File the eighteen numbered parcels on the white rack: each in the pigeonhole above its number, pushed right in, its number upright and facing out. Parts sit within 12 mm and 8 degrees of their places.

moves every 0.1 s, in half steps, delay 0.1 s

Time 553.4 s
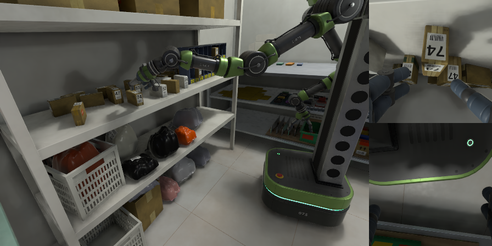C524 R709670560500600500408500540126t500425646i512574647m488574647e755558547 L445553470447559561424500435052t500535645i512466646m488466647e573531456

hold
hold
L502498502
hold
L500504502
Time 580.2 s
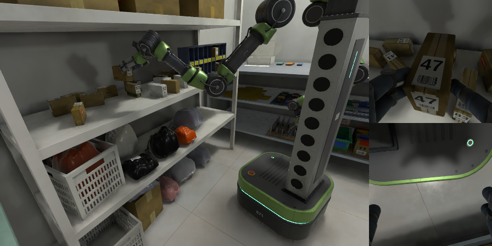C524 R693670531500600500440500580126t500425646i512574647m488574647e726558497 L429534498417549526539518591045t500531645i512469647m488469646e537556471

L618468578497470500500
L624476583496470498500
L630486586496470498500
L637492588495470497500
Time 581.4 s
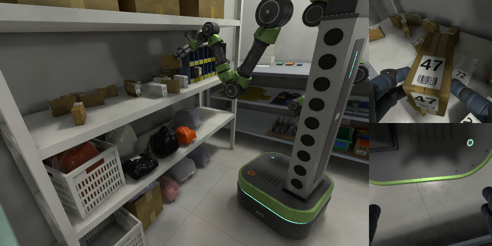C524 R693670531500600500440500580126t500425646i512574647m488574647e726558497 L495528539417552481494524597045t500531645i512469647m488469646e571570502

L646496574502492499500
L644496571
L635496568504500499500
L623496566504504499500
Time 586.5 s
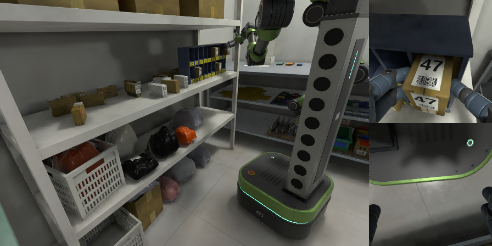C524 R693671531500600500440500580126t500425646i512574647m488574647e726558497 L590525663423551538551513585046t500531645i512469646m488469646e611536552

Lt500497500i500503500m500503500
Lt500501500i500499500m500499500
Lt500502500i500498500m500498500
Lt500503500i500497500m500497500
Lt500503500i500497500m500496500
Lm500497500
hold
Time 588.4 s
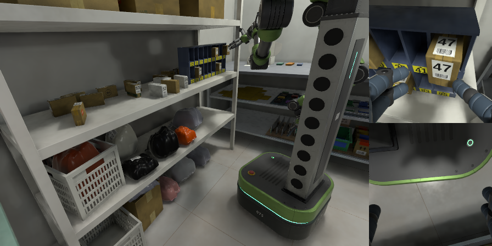C524 R693670531500600500440500580126t500425646i512574647m488574647e726558497 L597524652422551535548513587056t500537645i512464646m488464646e615541547

L472492508
L473496518
L477498520
L483498514
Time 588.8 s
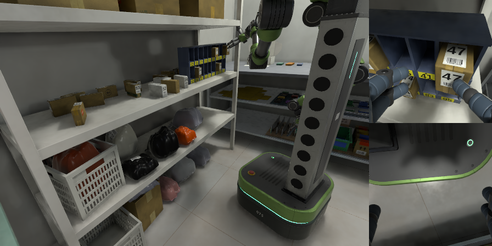C524 R693670531500600500440500580126t500425646i512574647m488574647e726558497 L593523652421552533546513588056t500537645i512464646m488464646e614540548

L491498505
Lt500501501
hold
hold
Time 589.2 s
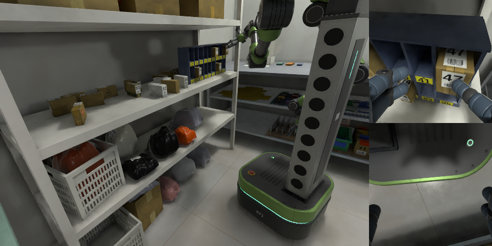C524 R693671531500600500440500580126t500425646i512574647m488574647e726558497 L591523654421552534546513588055t500536645i512464646m488464646e613539549

L506498489t500499500i500501500m500501500
L516500476t500495500i500504500m500504500
L517502459499500498500t500490498i500507499m500507499
L509504440499502496500t500485497i500511498m500511498
L481508416496504493500t500500501i500502500m500502500
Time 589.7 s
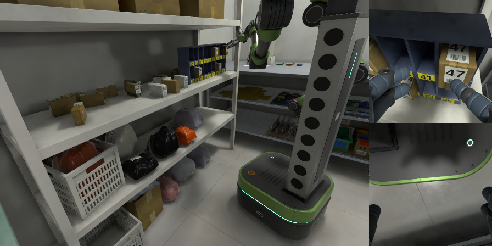C524 R693670531500600500440500580126t500425646i512574647m488574647e726558497 L593523651421552534546513588048t500532645i512467646m488467646e614541547

L454514395494504490500t500504501
L422518379492504488500
L403520372492502488500
L392520372492502491500
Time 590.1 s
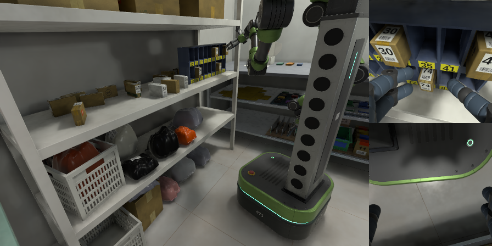C524 R693671531500600500440500580126t500425646i512574647m488574647e726558497 L587525636425557534549513586044t500531645i512470646m488470646e610551540

L387520373492502491500
L384520375493502492500
L381522378493502492500
L380522379493502492500
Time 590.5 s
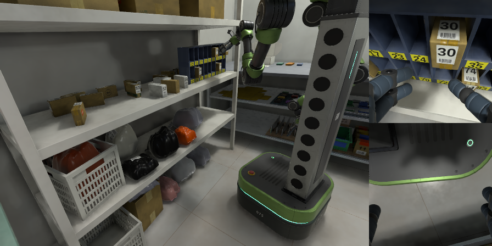C524 R693670531500600500440500580126t500425646i512574647m488574647e726558497 L569529615429562534552513585045t500532645i512469646m488469646e599561529

L381522381493502492500
L381520381495502494500
L381522381496502495500
L380520382496502495500
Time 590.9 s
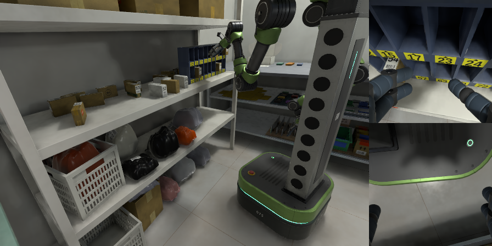C524 R693670531500600500440500580126t500425646i512574647m488574647e726558497 L549533595432566533554514583045t500532645i512469646m488469646e588567518

L381520384
L381518386496500498500
L382518388
L387516394
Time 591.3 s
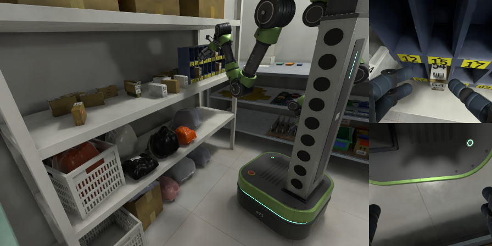C524 R693670531500600500440500580126t500425646i512574647m488574647e726558497 L529537576434568533555514582045t500532645i512469646m488469646e578571506

L392514403
L395512409
L393510413500498503500
L383508411
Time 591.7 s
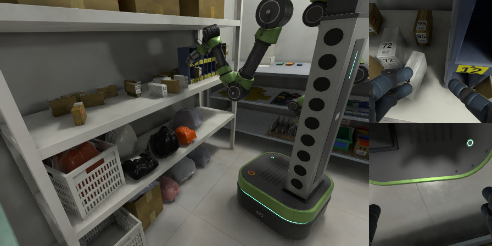C524 R693670531500600500440500580126t500425646i512574647m488574647e726558497 L510539559434568532555514582045t500532645i512469646m488469646e571572497

L373508409501498504500
L365508405501498504500
L362508405
L364506406
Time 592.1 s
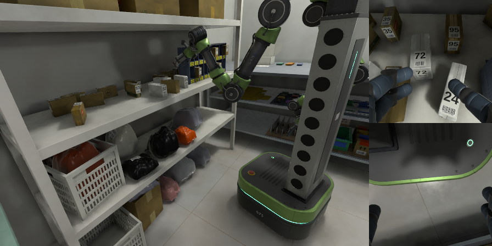C524 R693670531500600500440500580126t500425646i512574647m488574647e726558497 L492541546433567532555515582045t500532645i512469646m488469646e563570490

L364506406498500504500
L363508409
L363512409498502504500
L364518414500502503500
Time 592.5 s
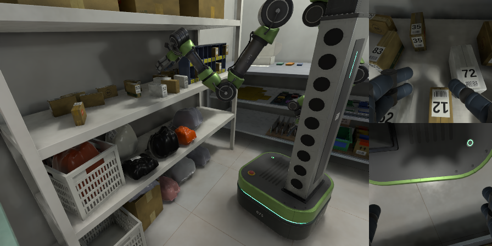C524 R693670531500600500440500580126t500425646i512574647m488574647e726558497 L466543528432566532554516582045t500532645i512469646m488469646e551566484

L368524418
L381530433501502502500
L400532449
L427530468501502502500
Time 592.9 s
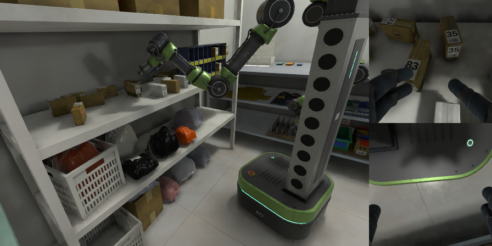C524 R693670531500600500440500580126t500425646i512574647m488574647e726558497 L443547514432566533555516582045t500532645i512469646m488469646e540558477

L450526479
L474516491
hold
hold
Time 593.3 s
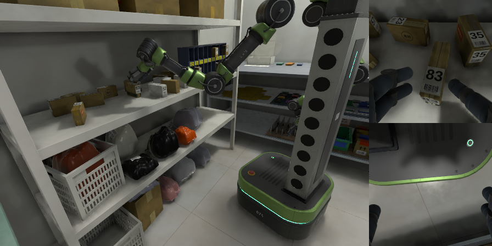C524 R693670531500600500440500580126t500425646i512574647m488574647e726558497 L432552509432565534556516581045t500532645i512469646m488469646e535555475

hold
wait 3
L505498503
L508496503
hold
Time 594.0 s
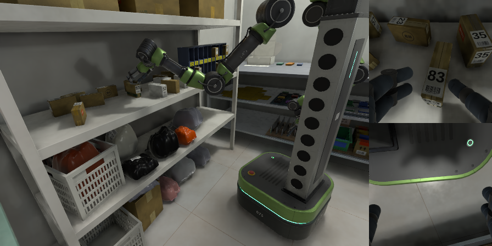C524 R693670531500600500440500580126t500425646i512574647m488574647e726558497 L432552509432565534556516581045t500532645i512469646m488469646e535554475

hold
hold
L501500502
L500510503
L497522505
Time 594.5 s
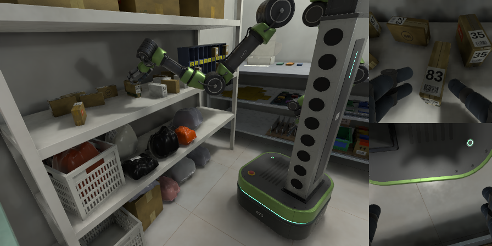C524 R693670531500600500440500580126t500425646i512574647m488574647e726558497 L432552510432565534556516581045t500532645i512469646m488469646e535555475

L495536507
L494542508
L495540507
L498534507
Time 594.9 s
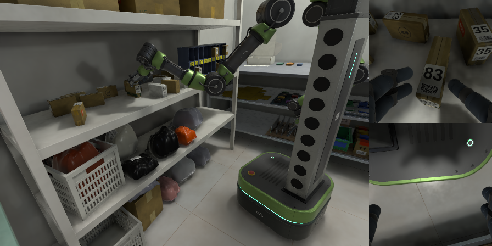C524 R693670531500600500440500580126t500425646i512574647m488574647e726558497 L431557511432565534556516581045t500532645i512469646m488469646e537556475

L500520506
hold
hold
hold
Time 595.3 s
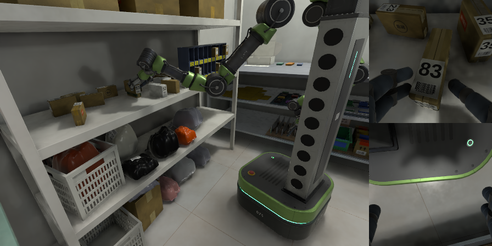C524 R693670531500600500440500580126t500425646i512574647m488574647e726558497 L430562512432565534556516581045t500532645i512469646m488469646e538557476

Lt500496500i500504500m500504500
hold
Lt500496500i500505500m500504500
Lt500496500i500504500m500504500
Lt500496500i500504500m500504500
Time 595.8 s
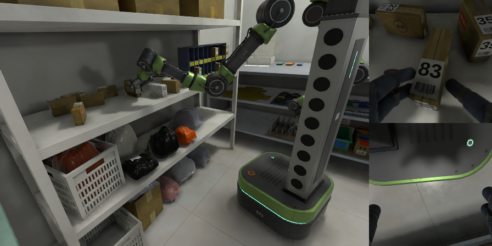C524 R693670531500600500440500580126t500425646i512574647m488574647e726558497 L430562512432565534556516581037t500528645i512473646m488473646e538557476

Lt500496500i500504500m500504500
Lt500496500i500504500m500504500
Lt500501500i500504500m500504500
Lt500499500i500501500m500501500
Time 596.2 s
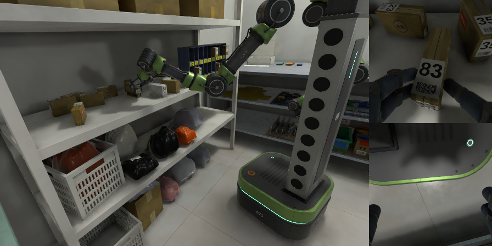C524 R693670531500600500440500580126t500425646i512574647m488574647e726558497 L430562512432565534556516581031t500525645i512476646m488476646e538557476

Lt500495498i500503499m500503499
Lt500489497i500505498m500505498
Lt500489497i500506498m500506498
Li500507498m500506498
Lm500507498
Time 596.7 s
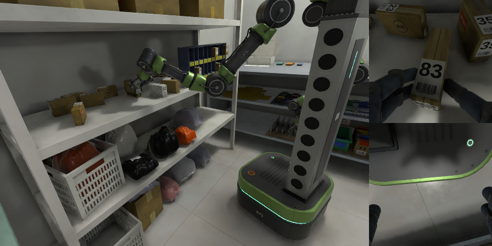C524 R693670531500600500440500580126t500425646i512574647m488574647e726558497 L430562512432565534556516581029t500523645i512477646m488477646e538557476

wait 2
L503482500
L504464502
L510442505501494504500
L519428513501486510500
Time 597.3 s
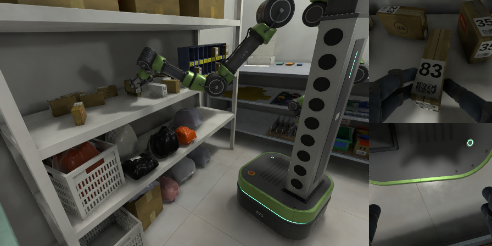C524 R693670531500600500440500580126t500425646i512574647m488574647e726558497 L430560512432565534556516581028t500523645i512477646m488478646e537556476

L534412524503474516500
L550402536503468519500
L565402542506466519500
L575414547506468516500
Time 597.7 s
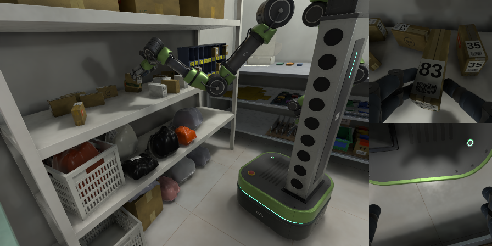C524 R693670531500600500440500580126t500425646i512574647m488574647e726558497 L433549514426561528547518586028t500523645i512477646m488478646e540558479

L578434544505472512500
L579450543502476509500
L579464540501480504500
L581472538500482503500
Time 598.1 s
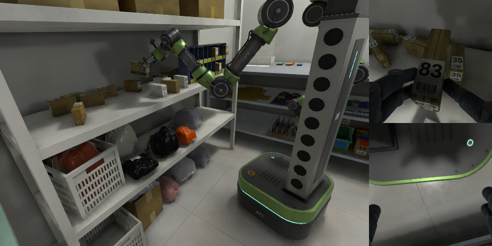C524 R693670531500600500440500580126t500425646i512574647m488574647e726558497 L447534522416553514528519594028t500523645i512477646m488478646e547563485

L587478539500484500500
L592482542499484498500
L606484549497482497500
L619488555498480494500
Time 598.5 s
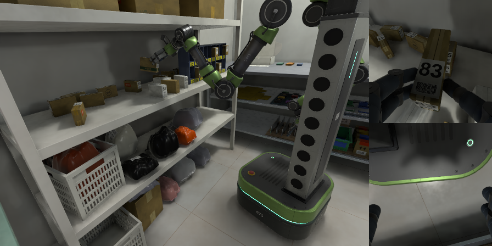C524 R693670531500600500440500580126t500425646i512574647m488574647e726558497 L461530529415553505518519596028t500523645i512477646m488478646e554566490

L636492562498480494500
L647494566498480494500
L651498568498480494500
L653500566498482494500
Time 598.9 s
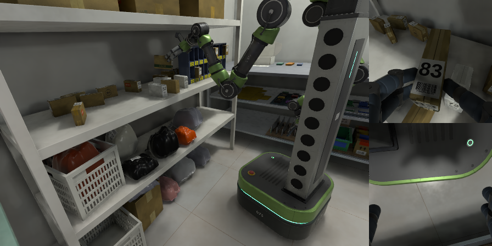C524 R693670531500600500440500580126t500425646i512574647m488574647e726558497 L479529537416555496509520598028t500523645i512477646m488478646e563568499

L651506565498484494500
L650508563498488494500
L649512562499490493500
L643514559
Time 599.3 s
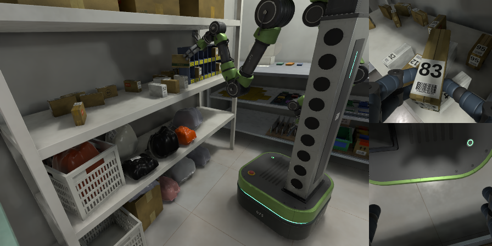C524 R693670531500600500440500580126t500425646i512574647m488574647e726558497 L508530550419557486498522598028t500523645i512477646m488478646e576570507

L633516556502498496500
L625518556502502496500
L622520561502506496500
L620520568503508495500
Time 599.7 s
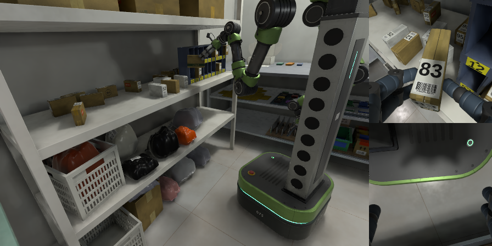C524 R693670531500600500440500580126t500425646i512574647m488574647e726558497 L531533560421560484497522598028t500523645i512477646m488478646e587570511

L615522572503512495500
L607520574503512495500
L605522581502516496500
L608522592502518496500
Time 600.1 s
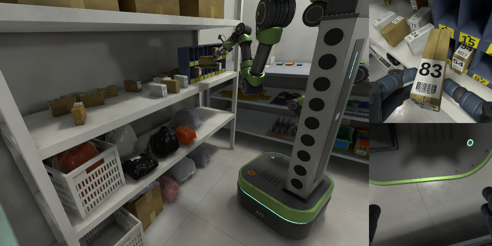C524 R693670531500600500440500580126t500425646i512574647m488574647e726558497 L550536572422562490503520598028t500523645i512477646m488478646e596570513

L615526602502522496500
L615526609503522495500
L614528613503524495500
L609528617503526497500
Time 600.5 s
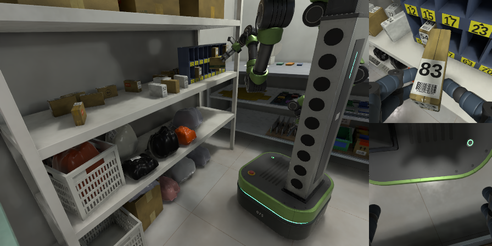C524 R693670531500600500440500580126t500425646i512574647m488574647e726558497 L567540586423563497512520597028t500523645i512477646m488478646e603568517

L606528620503526497500
L602528624503526497500
L594530627503528497500
L581528628503528497500
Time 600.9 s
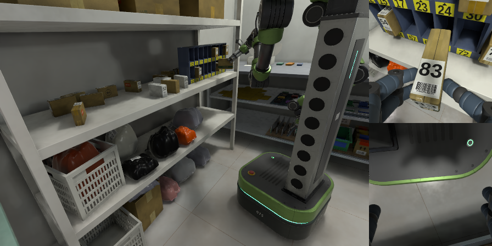C524 R693670531500600500440500580126t500425646i512574647m488574647e726558497 L588545609424564510528518594028t500523645i512477646m488478646e610563524

L561526619503526497500
L538520605503522497500
L517514581503518497500
L502508557503512500500
